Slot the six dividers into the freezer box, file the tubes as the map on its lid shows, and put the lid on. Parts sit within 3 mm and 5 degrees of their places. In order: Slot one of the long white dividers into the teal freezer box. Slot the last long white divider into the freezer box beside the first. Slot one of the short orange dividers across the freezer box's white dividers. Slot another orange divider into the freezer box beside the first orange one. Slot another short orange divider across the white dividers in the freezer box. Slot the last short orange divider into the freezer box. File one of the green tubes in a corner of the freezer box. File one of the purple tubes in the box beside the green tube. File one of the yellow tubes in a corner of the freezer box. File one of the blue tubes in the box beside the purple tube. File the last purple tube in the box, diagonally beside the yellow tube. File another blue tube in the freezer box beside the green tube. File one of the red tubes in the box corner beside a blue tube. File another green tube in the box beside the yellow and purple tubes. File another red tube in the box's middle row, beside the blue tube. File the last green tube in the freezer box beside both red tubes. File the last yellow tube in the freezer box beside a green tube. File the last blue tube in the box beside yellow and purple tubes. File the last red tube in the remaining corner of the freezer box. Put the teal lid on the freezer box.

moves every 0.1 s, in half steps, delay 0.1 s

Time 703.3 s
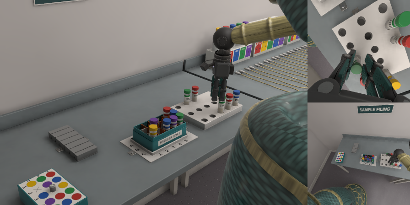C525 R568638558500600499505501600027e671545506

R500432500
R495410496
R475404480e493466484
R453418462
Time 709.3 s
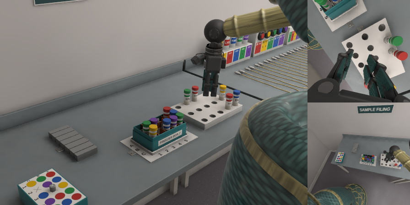C525 R562632555499600498505502600038e667540505

R582506563e550530492
R567514551
R543520532
R519518515
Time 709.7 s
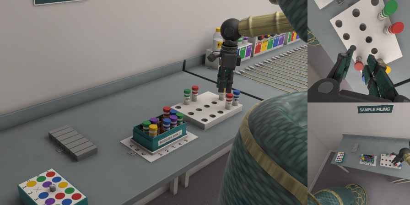C525 R576634565499600498505502600038e674545503

R505510504
hold
R498498499
hold
hold
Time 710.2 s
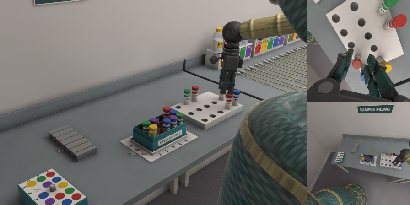C525 R577636566499600499505501600038e675546504

hold
R497498497
hold
hold
hold
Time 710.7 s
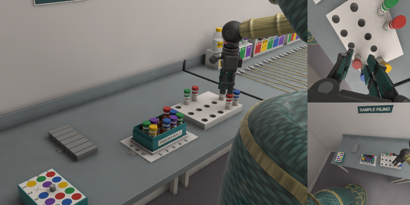C525 R577636566499600499505501600038e675545504

R500510500
R499522502
R499528502
R499524502
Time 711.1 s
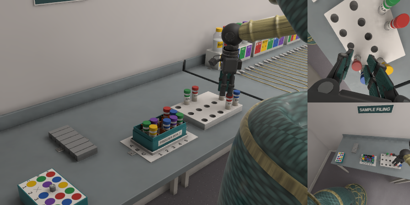C525 R577639566500600499505501600038e675546504

R500514500
hold
R500500497
R500500497500500500484
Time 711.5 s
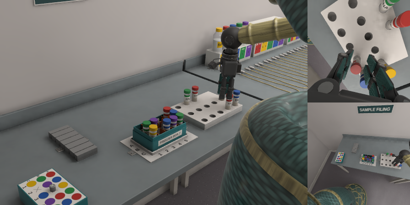C525 R577642567500600499505501600038e674547505

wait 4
R500500500500500500494
hold
hold
R498500499
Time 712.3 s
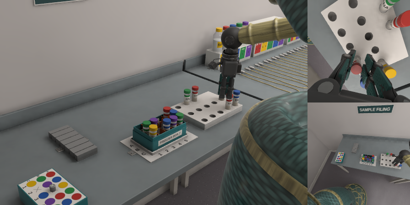C525 R577642566500600499505501600027e674547505

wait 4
R500488500e506504499
R500474500
R498462499
R498450499
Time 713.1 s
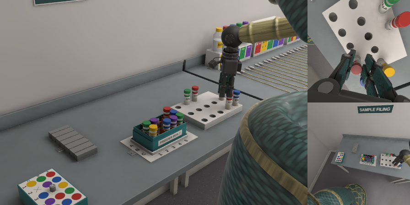C525 R577639567499600498505502600027e675546504

R497428497e504480485
R495408493e504474483
R477406481e490464484
R452418464e473458489
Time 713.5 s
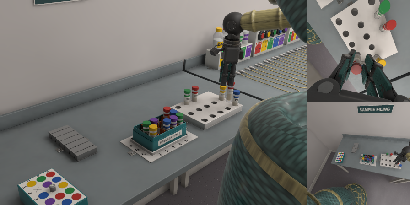C525 R577625566499600499505501600027e676543501

R426448448e458460497
R414478438e448464504
R408494436e441466507
R408500436e438468507
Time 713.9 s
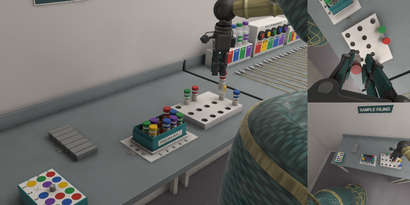C525 R563613556500600499505501600027e668534500

R407500433e434470506
R407500433e431472506
R406500435e429474505
R406500435e423474503
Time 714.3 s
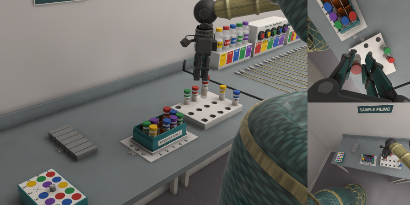C525 R543613542500600499505501600027e653527502

R406502435e422474502
R409500435e422476499
R410502436e420480497
R417506441e423484497
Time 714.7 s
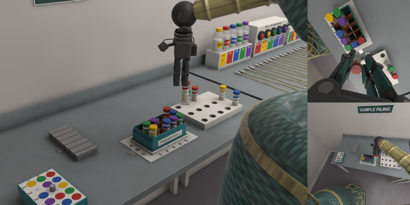C525 R521613527500600499505501600027e631520501

R437512457e442492499
R462516474e463500501
R485512490e485502503
Re497502503
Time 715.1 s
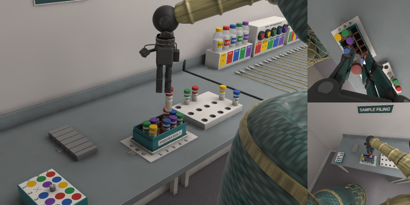C525 R509616519500600498505502600027e622519501

hold
hold
R500516500
R500534500
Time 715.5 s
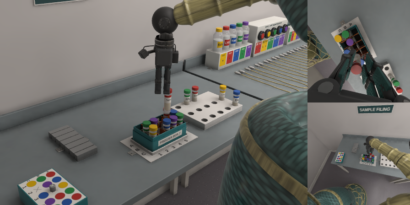C525 R509616519499600498505502600027e622519502

R500548500
R500550500e489518514
R500554500e489520517
R500556500e487520516
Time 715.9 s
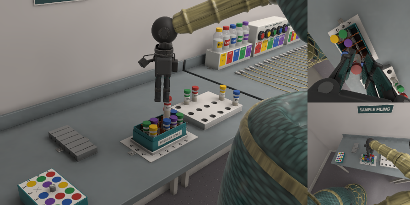C525 R509625519500600498505502600027e620522504

R500556500e484518513
R500550500e486516512
R498540499e490514510
R500528497e492510507
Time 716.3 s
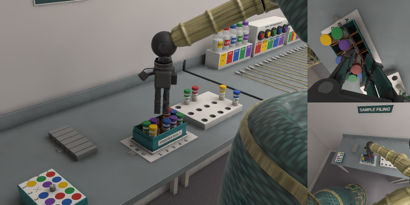C525 R509637519500600498505502600027e617526507

R501514498e497504503
Re499502502
R500500500
hold
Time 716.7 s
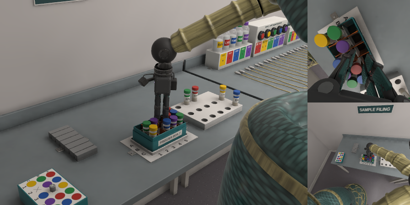C525 R509641519499600499505502600027e616527508

hold
hold
R500500500500500500510
R500500500500500500507
hold
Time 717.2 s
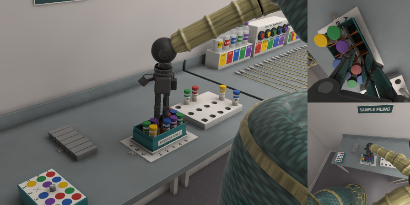C525 R509641519499600498505502600032e616527508

hold
R498490499500500500504
R500474500
R508460519
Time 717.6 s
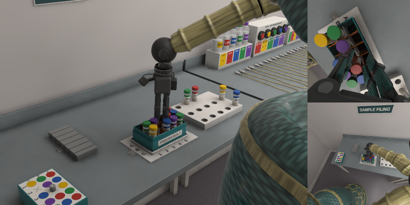C525 R509640519499600498505502600036e616527508

R523456552
R535466582e544514509
R542484598e543526517
R544498605e536530519
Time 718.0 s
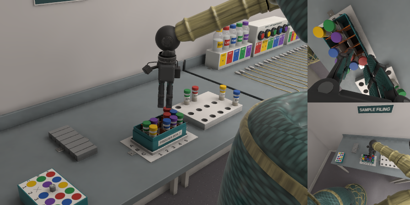C525 R515632532499600498505502600038e625528509

R544500605e532530518
R543498603e526530516
R544500605e522530515
R543502603e516530515
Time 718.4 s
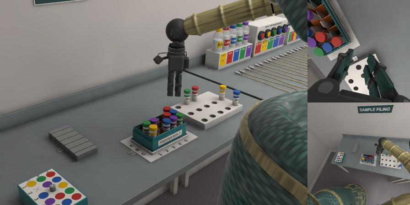C525 R524632554499600498505502600038e631535512

R542506601e512530517
R535514582e506528515
R522522553
R510520526
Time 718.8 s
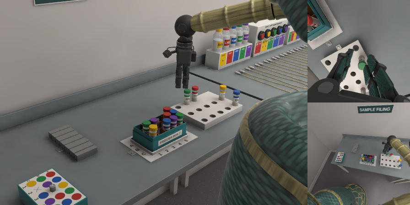C525 R533634574499600498505502600038e633542516

R502508507
hold
hold
R498500499
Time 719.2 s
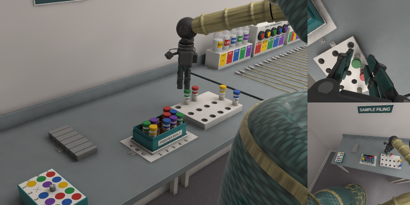C525 R534636576499600498505502600038e632542516

R498506499
R498518496
R498526496
R500528497
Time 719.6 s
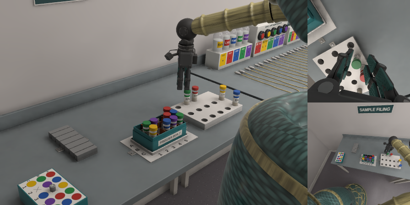C525 R534639575499600499505502600038e632543517

R500520500
R500510500
hold
R500498497500500500484
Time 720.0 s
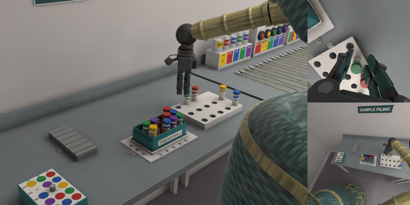C525 R534642575499600498505502600038e632544517

hold
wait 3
R498500499500500500494
hold
hold
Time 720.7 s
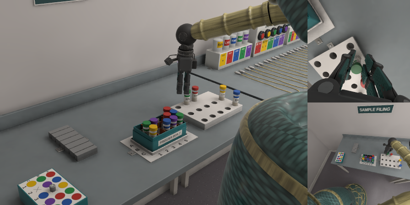C525 R534642575500600498505502600027e631544517

R500486500
R500472500e508494496
R498460499e509490495
R498454499e505484491
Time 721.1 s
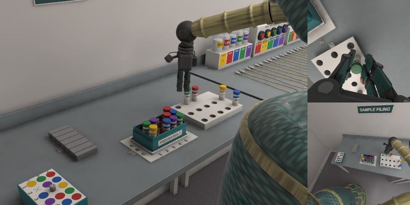C525 R534637575499600498505502600027e633543516

R498432499e507474485
R498410493e506466479
R486404473e502460476
R470418448e494458475
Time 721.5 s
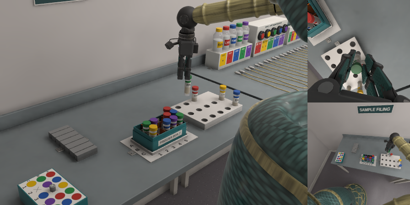C525 R533620573499600498505502600027e634536512

R455448425e485460478
R446476411e479466481
R443494405e474472484
R441500404500500500500e471474485
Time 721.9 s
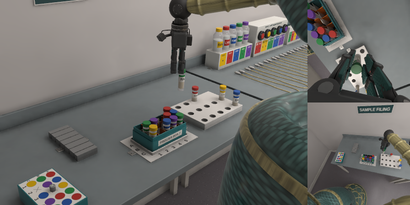C525 R523613558500600499505501600027e631529509

R441500404e467474484
R441500404e464474484
R443502405e461476484
R448506412e460480486
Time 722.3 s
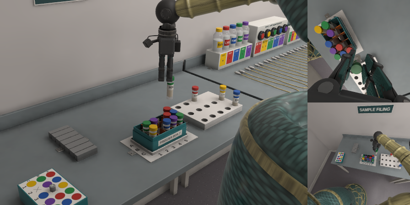C525 R509613535500600499505501600027e621522504

R462512436
R477516461
R490512484
hold
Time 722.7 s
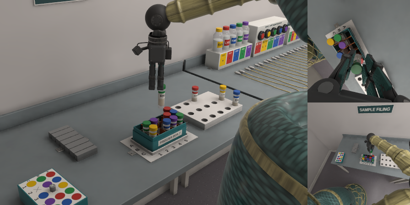C525 R503616525500600499505501600027e617520503

hold
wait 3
R502500501
hold
hold
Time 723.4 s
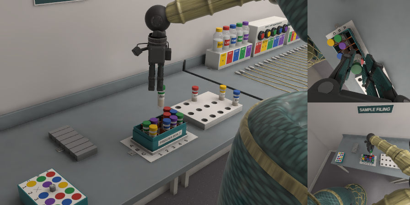C525 R503616525499600499505501600027e616520503

hold
R500516497
R501534496
R501546496
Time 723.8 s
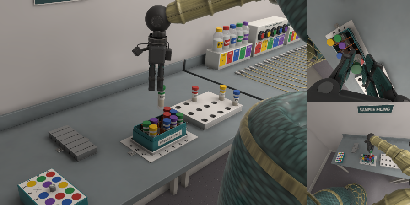C525 R504617525499600499505501600027e616521503

R501550498e493520515
R500554500e492522517
R499556502e487522516
R498556499e486520514
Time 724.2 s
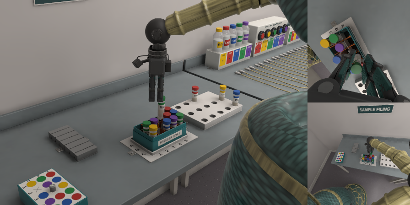C525 R504628525500600499505501600027e614524506

R498552499
R500540500
R500528500
R500514500
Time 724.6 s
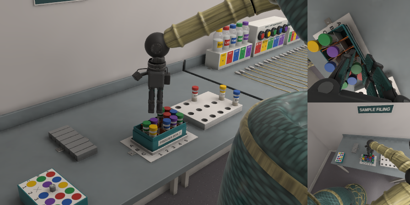C525 R504639525500600498505502600027e611528508

hold
hold
R500502500500500500510
R500502500500500500507
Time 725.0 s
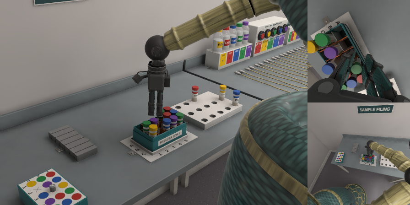C525 R504641525499600499505501600027e611528509

R500500500
hold
R500488500
R500474500
